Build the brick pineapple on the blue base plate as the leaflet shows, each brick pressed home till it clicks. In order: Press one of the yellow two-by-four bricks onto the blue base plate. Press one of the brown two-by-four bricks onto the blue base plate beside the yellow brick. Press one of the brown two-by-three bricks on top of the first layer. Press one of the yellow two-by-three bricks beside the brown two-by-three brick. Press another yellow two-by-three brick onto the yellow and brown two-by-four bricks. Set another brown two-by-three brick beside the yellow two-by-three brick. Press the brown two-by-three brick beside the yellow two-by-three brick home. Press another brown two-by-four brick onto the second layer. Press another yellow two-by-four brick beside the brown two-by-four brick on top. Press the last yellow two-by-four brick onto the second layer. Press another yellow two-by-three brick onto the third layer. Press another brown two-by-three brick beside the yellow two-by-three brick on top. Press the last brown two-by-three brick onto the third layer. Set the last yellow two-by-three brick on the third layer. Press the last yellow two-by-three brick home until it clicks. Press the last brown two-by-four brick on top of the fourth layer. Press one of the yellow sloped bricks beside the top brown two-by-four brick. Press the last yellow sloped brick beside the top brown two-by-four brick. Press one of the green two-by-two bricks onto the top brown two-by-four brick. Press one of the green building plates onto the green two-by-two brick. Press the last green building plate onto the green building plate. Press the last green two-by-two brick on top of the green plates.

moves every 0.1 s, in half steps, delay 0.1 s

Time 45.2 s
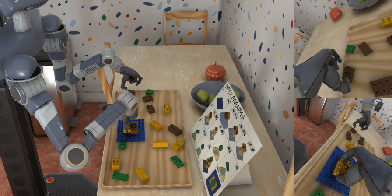C532 R474733562500600502496498600041t515518624i523574626m507575625r490543556l478542551e433704478 L477735648499600500414500449028t516484608i516424608m506457574r490460566l478461559e388724647

R498520503497500500500 Lt500490497i501508497m501500498r500500498l501500498
R496532502493500500500e502500501 Lt500497499i500502499m501500500r501500500l501500500
R497528500 Lt501491497i502510497m500500498r500500499l501500499
R498524499 Lt501501500i500499501m500500501r500500501l500500501
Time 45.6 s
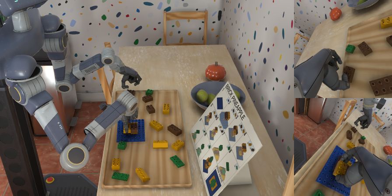C532 R474734562500600500496500600041t515517624i523573625m507573624r490543556l478542551e434704477 L476735648500600500414500449018t516476606i517431606m507457573r490460565l479461559e388724647

R497512498500498503500 Lt500498499i500504499m499500500r500499500l500499500
R498502496503498502500 Lt500503501i499496502m500500501r500500501l500500501
R498500496503500502500
hold
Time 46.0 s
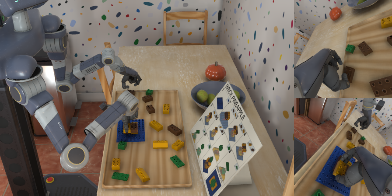C532 R474734562499600501496499600041t515518624i523574625m507574625r490543556l478542551e433704477 L477735648499600500414499449017t517476606i517431607m506457574r490460566l479461559e388724647

Li500499500
Rt504540486i498479494m499480493
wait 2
Rt502522495i499489498m499490497
R497500500t500501500i500500501m500499500
Rt500499500i500502500m500501500
R497496498t500498500i500503500m500503500
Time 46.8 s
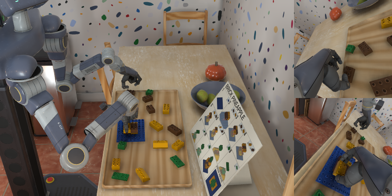C532 R474734562499600502496498600045t515516624i523576626m506575625r490543556l478542551e433704477 L477735648499600500414500449020t517477607i517429608m506457574r490460566l479461560e388724647

R497480498t500497500i500503500m500504500
R499462504501498498500t500492500i500507500m500508500r500499502l500499501
R504464530501496498500t500492500i500508500m500509500r500500504l501497503
R507478556500492500500t500495500m500505500r500499504l501498505
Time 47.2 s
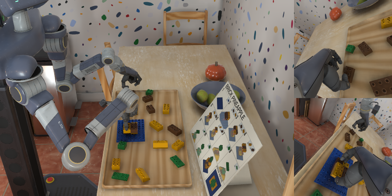C532 R474728564500600502494498600059t515509624i523583626m506584625r490542558l478540552e437702478 L476735648499600500414500449020t517477607i517429608m506457574r490460566l479461560e388724647

R511492581498492499500t500499500r500497504e561472553
R514502595498492499500r500498504
R514510598498492499500r500499505l500501503
R514516598501494498500r500501503
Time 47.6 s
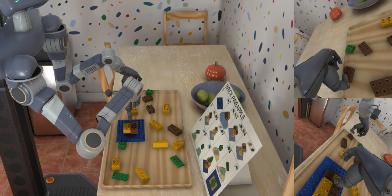C532 R477728581499600501489499599062t515508624i523585626m506585625r490540563l478539556e447698488 L477735648499600500414500449020t517477607i517429608m506457574r490460566l479461560e388724647

R513522590501496498500r500500502l500500502
R510526576500496497500r500500501e523486565
R508524555500496497500l501500501e515488548
R505518535l501500501
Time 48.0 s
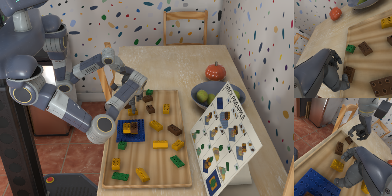C532 R480733599500600499485501599062t515508624i523585626m506585625r490540566l478539558e454694504 L477735648499600500414500449020t517477607i517429608m506457574r490460566l479461560e388724647

R503510517
hold
hold
hold
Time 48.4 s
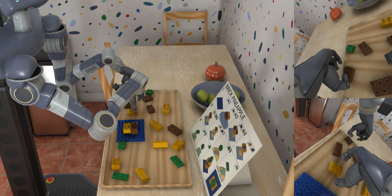C532 R481735603500600500484500599062t515508624i523585626m506585625r490540566l479539559e455694509 L477735648499600500414500449020t517477607i517429608m506457574r490460566l479461560e388724647

hold
R497522498t500505500i500498499m500496500
R496540499i500497499m500495500
R496530499t500505500i500496500m500495500
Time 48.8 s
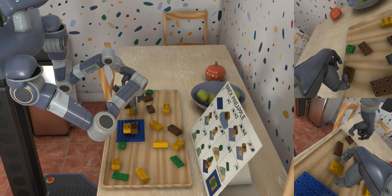C532 R481738603500600500484500599058t515510624i523584625m506583625r490540566l479539559e455695509 L477735648499600500414500449020t517477607i517429608m506457574r490460566l479461560e388724647

Rt500504500i500495500m500495500
Rt500504500i500495500m500495500
Rt500504500i500495500m500495500
Rt500504500i500495500m500495500
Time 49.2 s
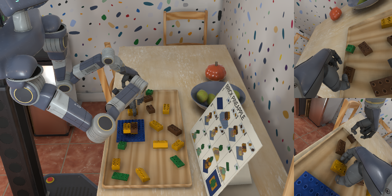C532 R480741603500600500484500599047t515515624i523578625m506576625r490540566l479539559e453696509 L477735648499600500414500449020t517477607i517429608m506457574r490460566l479461560e388724647

Rt500504500i500495500m500495500
Rt500504500i500495500m500495500
Rt500504500i500495500m500495500
Rt500504500i500496500m500495500
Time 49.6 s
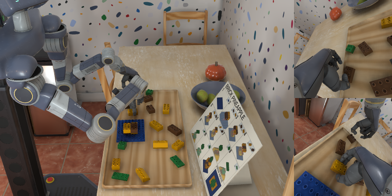C532 R481740603500600500484500599034t515521624i523571625m506569625r490540566l479539559e453696509 L477735648499600500414500449020t517477607i517429608m506457574r490460566l479461560e388724647

Rt500504500i500496500m500495500
R498500499t500504500i500496500m500495500
R498496499t500499500i500496500m500501500
R498476499i500498500m500501500
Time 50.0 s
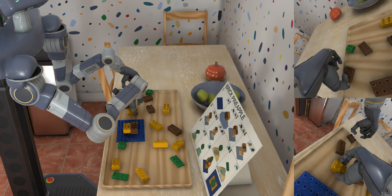C532 R481740603500600500484500599029t515523625i523567625m506566626r490540566l479539559e453696509 L477735648499600500414500449020t517477607i517429608m506457574r490460566l479461560e388724647

R500456497500502500500t501517496i499494498m500492497r500500499l500500499
R499460484500518500500t503533490i499488496m499485494r500500497l500500497
R500474473500538500500t505542482i498482493m499480491e491504457
R499482460502554501500t504539483i498481493r500500497l501500498e484512447
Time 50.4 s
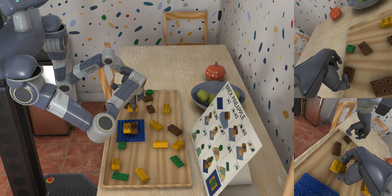C532 R481733601500600500494500600026t515525624i524566625m506566625r490540564l479540557e454695507 L477735648499600500414500449020t517477607i517429608m506457574r490460566l479461560e388724647

R501480454500562500500t504539483i497480493m499479491r500500497l501501498
R500480451500564500500l501501498
R501482450500566500500r500500497l500500498
R501484450500566500500m497479490l500500498
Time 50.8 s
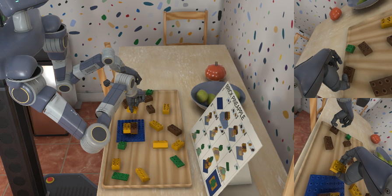C532 R481729591500600500539500592025t515526624i524566625m508566625r490540561l479540555e450698496 L477735648499600500414500449020t517477607i517429608m506457574r490460566l479461560e388724647

R501486450500566500500r500501497l500500498
R502490452499566502500
R501492457499566502500t505539483r500501498l500501498
R500496461497566500500e494512513
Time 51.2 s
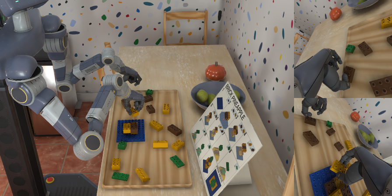C532 R482726579500600501582499557025t515526624i523566625m507566625r490541558l479541552e442705493 L477735648499600500414500449020t517477607i517429608m506457574r490460566l479461560e388724647

R499498467497564500500e499508522
R498502474497560500500r500501499e502508528
R498504479499554502500e504506530
R498506486499540502500
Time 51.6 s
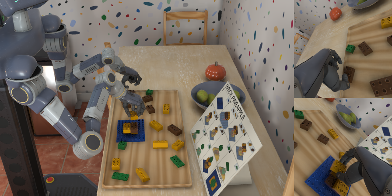C532 R482726573500600501599500515025t516526624i523566625m507566625r490542556l478541551e442707498 L477735648499600500414500449020t517477607i517429608m506457574r490460566l479461560e388724647

R499506492497526500500r499501499
R500504497498512499500
hold
hold
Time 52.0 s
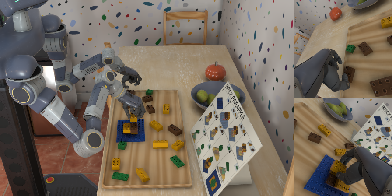C532 R482727572500600500600500503025t516526624i523566625m507566625r490542556l478541551e442707500 L477735648499600500414500449020t517477607i517429608m506457574r490460566l479461560e388724647

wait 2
R497504500500498500500
R496512502498496499500
R496520499
R497522498
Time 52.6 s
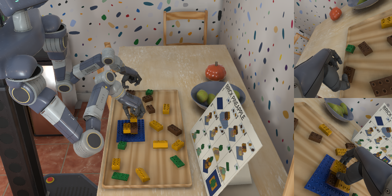C532 R482729573501600499600499504025t516526624i523566625m507566625r490542556l478541551e442708500 L477735648499600500414500449020t517477607i517429608m506457574r490460566l479461560e388724647

R498520496
R500514497
R502508497
R504506498
